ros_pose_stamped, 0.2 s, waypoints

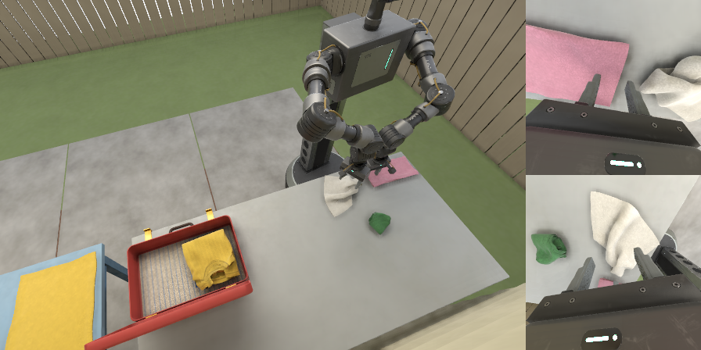R 445 -289 152, 0 0 -100, -93 -37 0, 70. L 416 -90 38, 1 4 -100, -22 -98 -4, 44. Base. Camera 855 -908 1146, -52 24 -82, 46 89 -3
right_pose: {position: {x: 0.4454, y: -0.2892, z: 0.1524}, orientation: {x: -0.827, y: 0.562, z: 0.000, w: 0.000}}
right_gripper: {position: 0.0703}
left_pose: {position: {x: 0.4161, y: -0.0901, z: 0.0376}, orientation: {x: -0.994, y: 0.109, z: -0.003, w: 0.020}}
left_gripper: {position: 0.0445}
base: {forward: 0.0000, left: 0.0000, turn_left: 0.000}

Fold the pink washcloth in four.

right_pose: {position: {x: 0.4455, y: -0.2888, z: 0.1523}, orientation: {x: -0.826, y: 0.563, z: -0.003, w: 0.002}}
left_pose: {position: {x: 0.4164, y: -0.0896, z: 0.0376}, orientation: {x: -0.994, y: 0.108, z: -0.004, w: 0.019}}
base: {forward: 0.0000, left: 0.0000, turn_left: 0.001}
